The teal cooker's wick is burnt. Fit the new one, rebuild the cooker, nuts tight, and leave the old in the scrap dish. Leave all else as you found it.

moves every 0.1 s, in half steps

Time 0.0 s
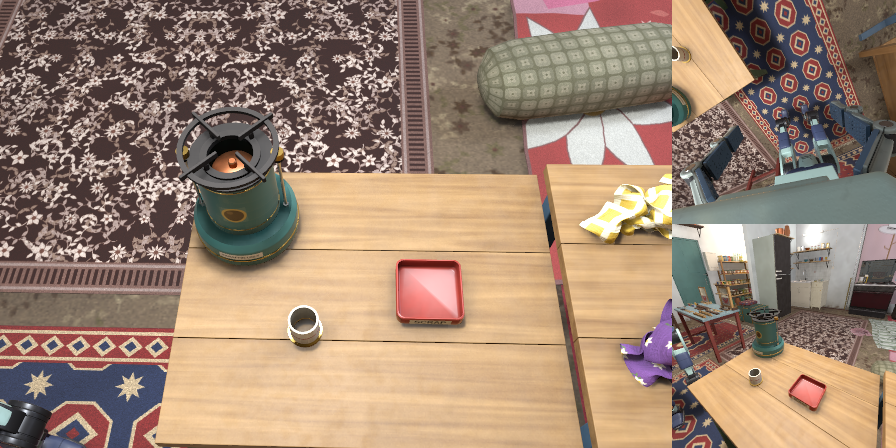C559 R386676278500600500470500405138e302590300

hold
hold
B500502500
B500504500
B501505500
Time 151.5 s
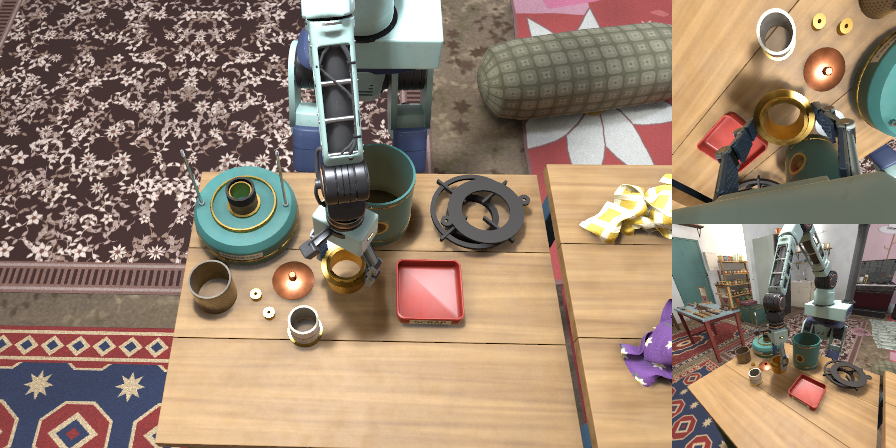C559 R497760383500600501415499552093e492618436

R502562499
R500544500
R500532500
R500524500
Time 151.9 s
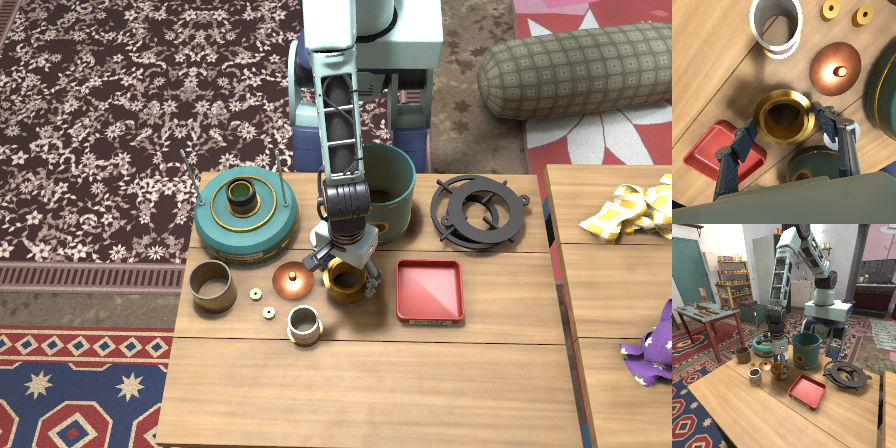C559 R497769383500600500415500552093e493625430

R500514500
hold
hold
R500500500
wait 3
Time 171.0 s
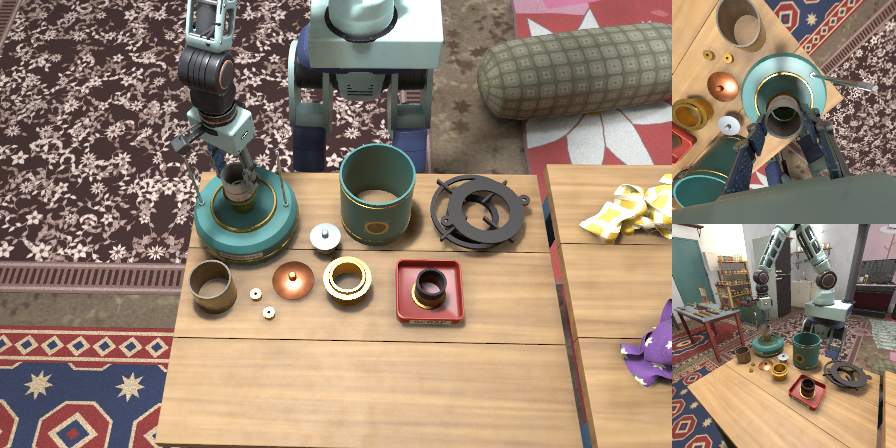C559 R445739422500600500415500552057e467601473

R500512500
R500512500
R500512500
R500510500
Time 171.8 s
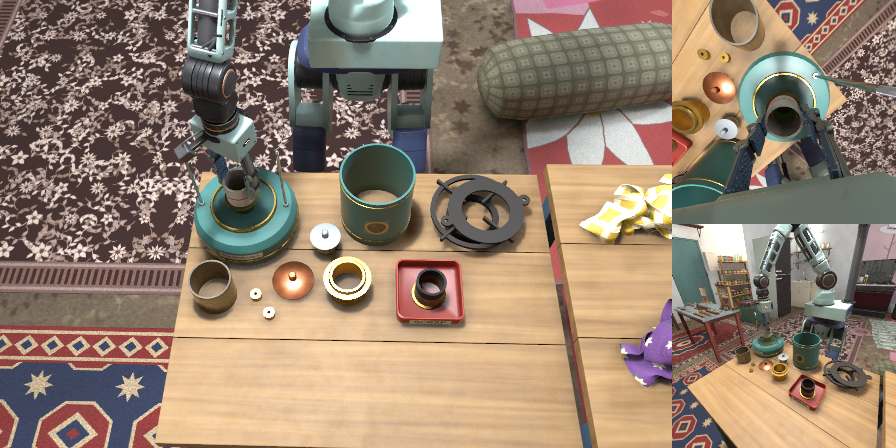C559 R445744422500600500415500552057e465603470

R500512500
R500510500
R500510500
R500510500
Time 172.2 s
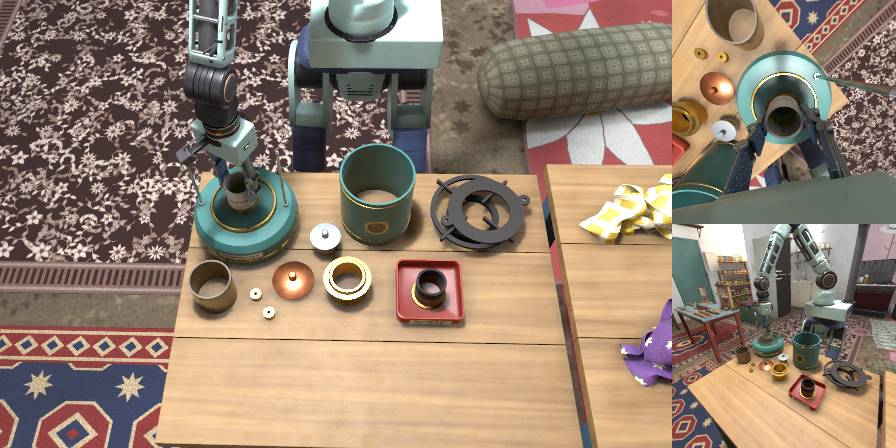C559 R445747422500600500415500552057e464604469

R500510500
R500512500
R500512500
R498510500
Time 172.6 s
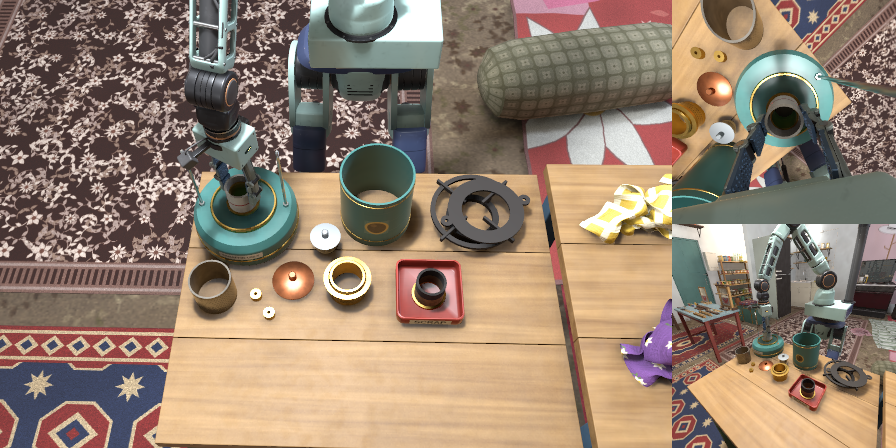C559 R445749422500600500415500552057e463606467

R500510500
R500510500
R500510500
R500510500
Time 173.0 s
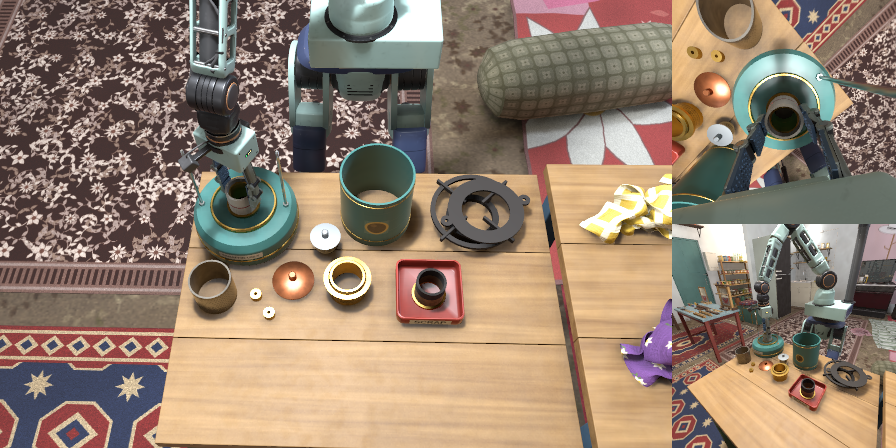C559 R444751422500600500415500552057e462607466

R500510500
R500500500
hold
hold
hold
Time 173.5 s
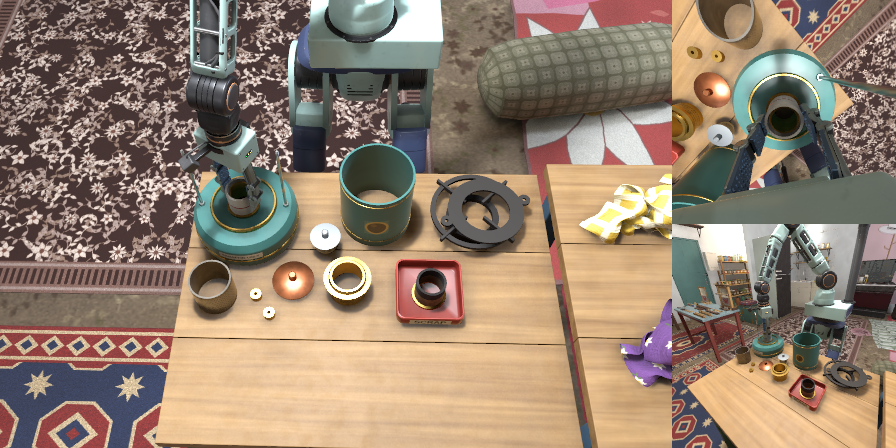C559 R444751422500600500415500552057e462607466

hold
hold
R500500500500500500519
hold
hold
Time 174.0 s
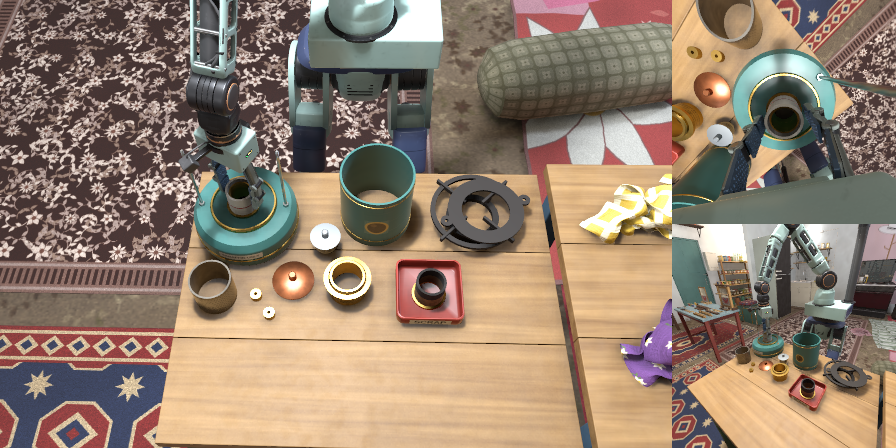C559 R445751422500600500415500552075e462607466

hold
R500496500
R500480500
R500462500
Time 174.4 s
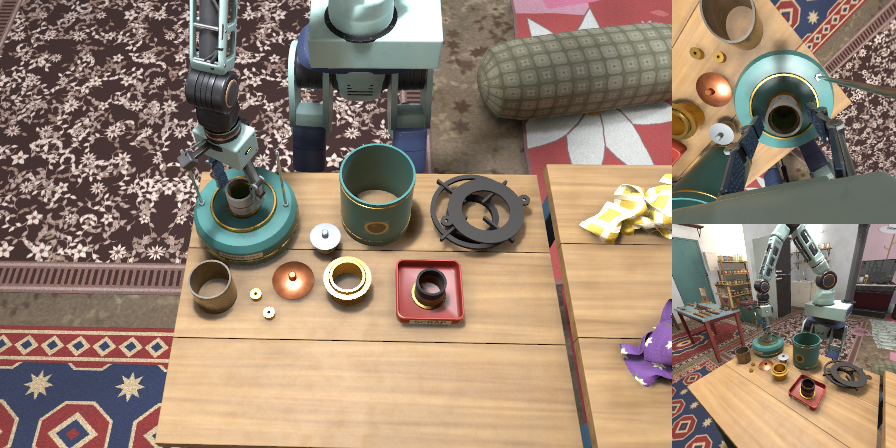C559 R444748422500600500415500552076e463606467

R502446500
R507440496500500500503
R522452485
R538470470500500498506
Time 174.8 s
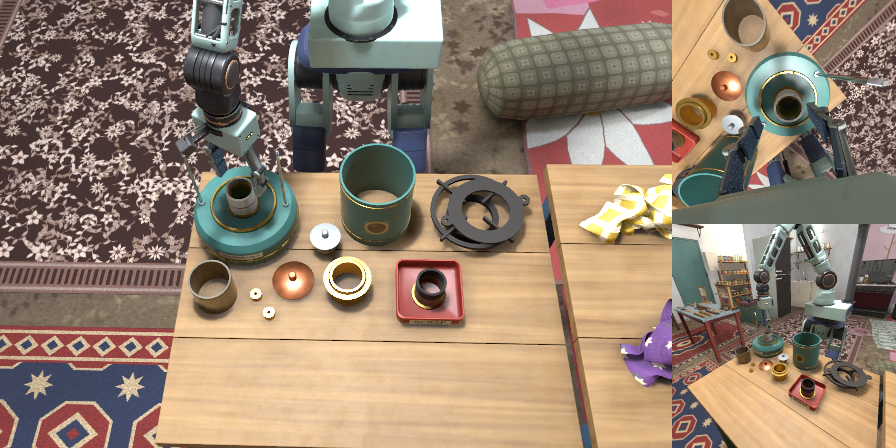C559 R448737420500600500415500552081e469600472

R559490455
R574508444500500500506
R581522442
R578528443500500500507
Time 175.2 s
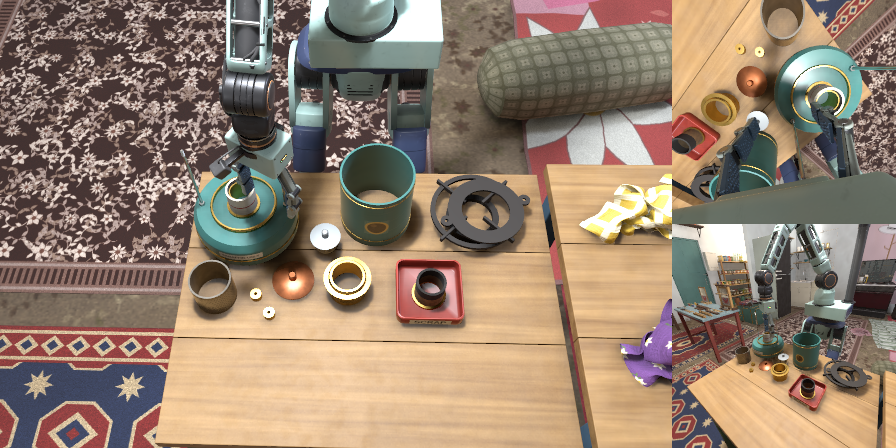C559 R464739408500600500415500552092e474601465

R578534443
R576538445498500500507
R574540444498500500500e517534442
R573544446498500500507
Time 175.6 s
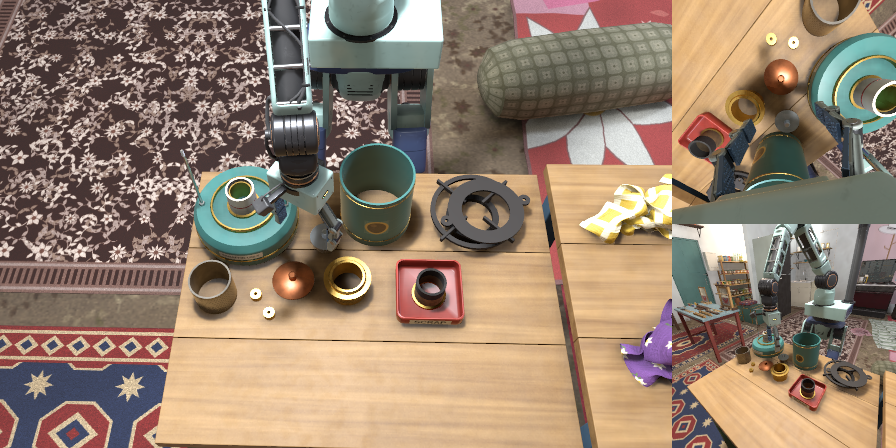C559 R480748395500600500415500552104e479608451

R571548448
R568548451500500500504
R558546459
R545540468
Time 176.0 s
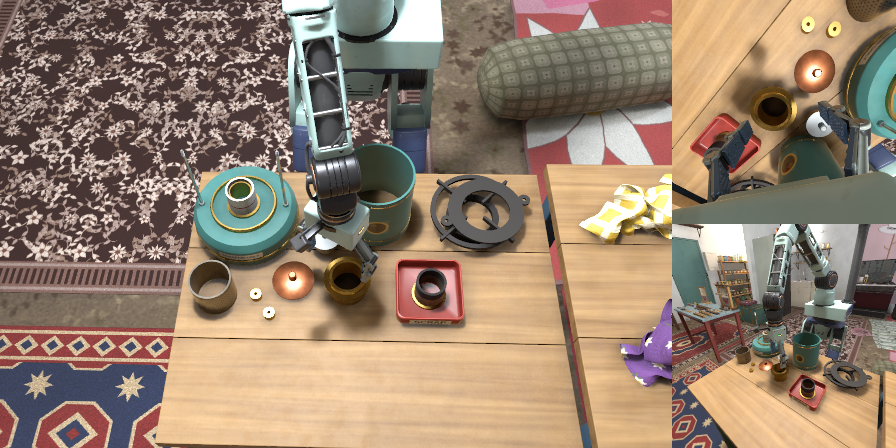C559 R493757386500600501415499553112e485617438

R528532480
R515524489
R505512495
hold
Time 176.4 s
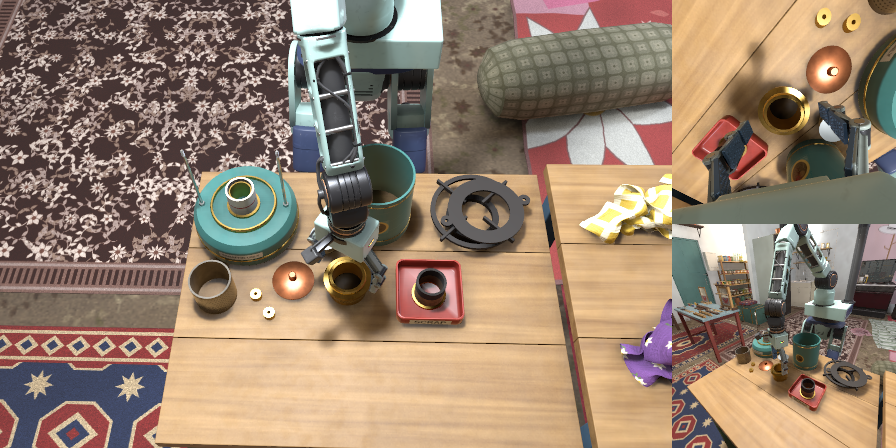C559 R497763383500600501415499553112e488622434

hold
R502506499
R505516495
R505526497
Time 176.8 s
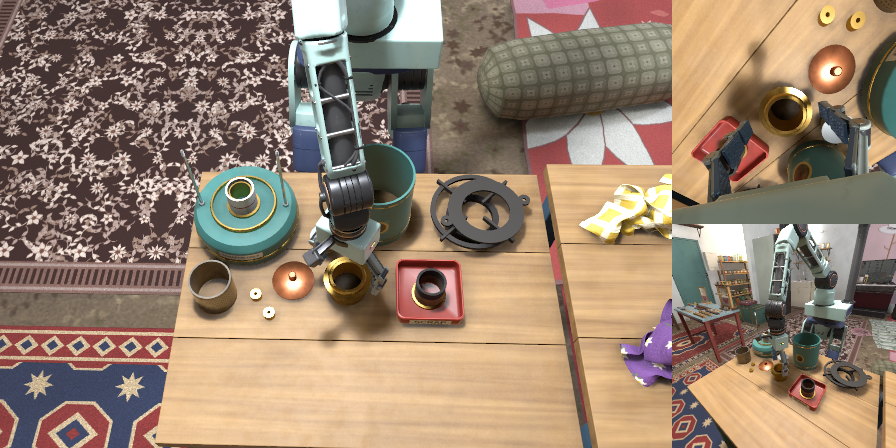C559 R498764383500600500415500553112e488623433

R500534500
R498528500
R500520500
hold
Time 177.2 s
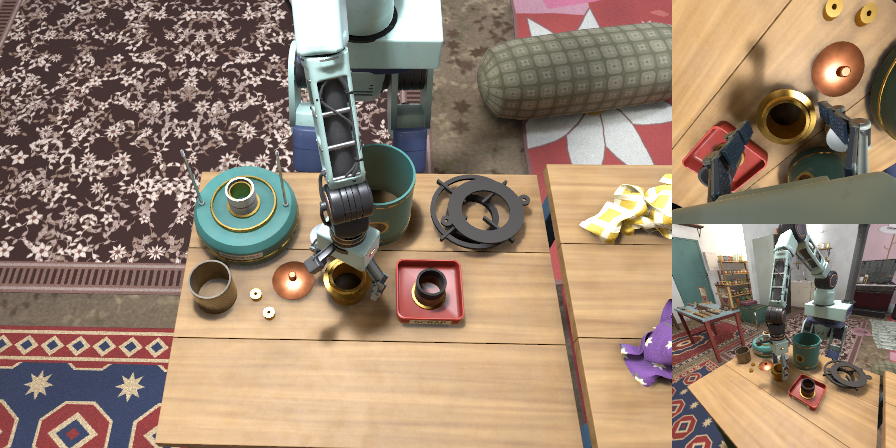C559 R498771383500600500415500553112e489627430

hold
R500500500
R500502500500500500473
hold
R500500500
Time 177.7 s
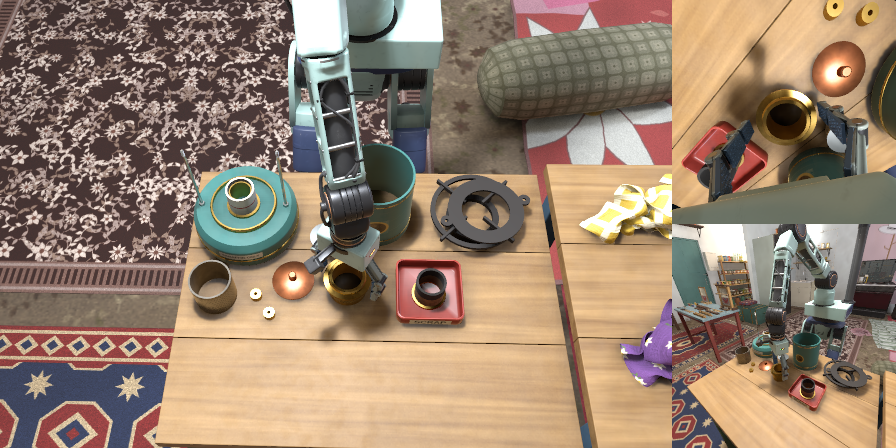C559 R498771383500600500415500552105e489627429

hold
hold
hold
R500490500
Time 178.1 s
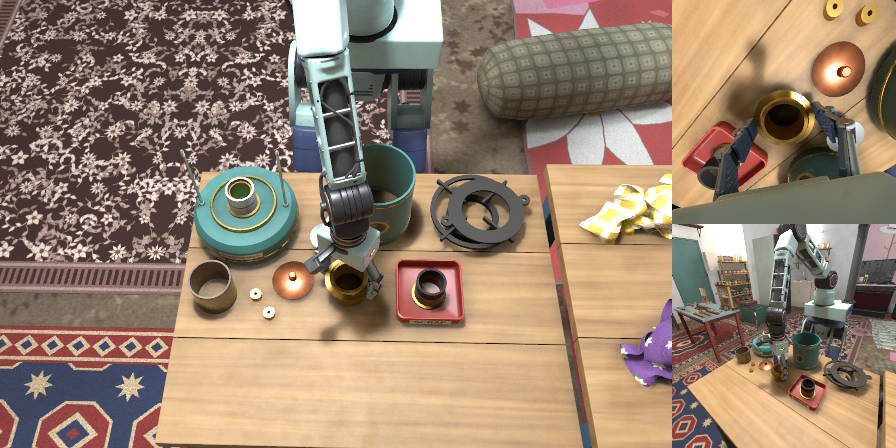C559 R498771383500600500415499552093e489627430

R500474500
R500450500
R500424500
R500408502
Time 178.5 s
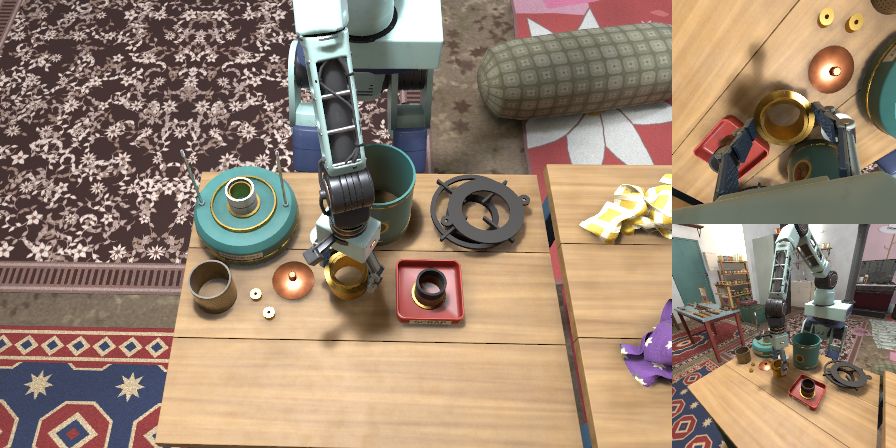C559 R498763383500600500415500552093e489620435

R495398505e488444555
R489396510
R480396514
R474400520
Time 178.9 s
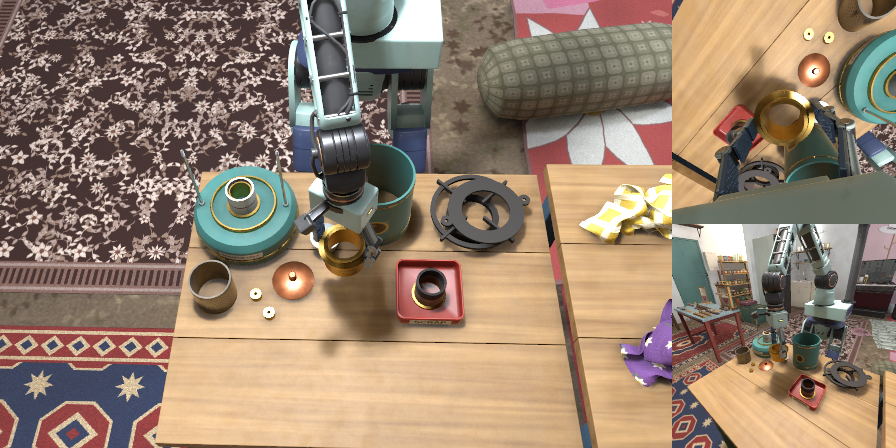C559 R495738384500600500415500552093e487607448

R467406525
R457408531
R452416535
R445420540
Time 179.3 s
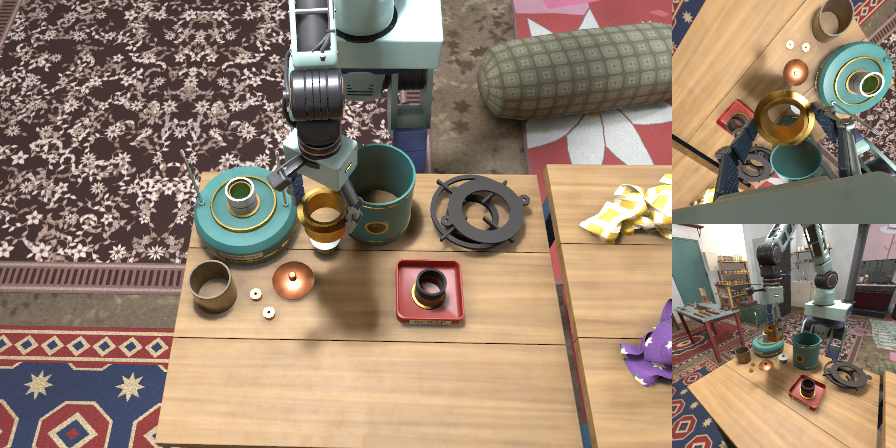C559 R488720390500600500415500552093e488597464

R439430545
R432436551
R427446554
R422458557
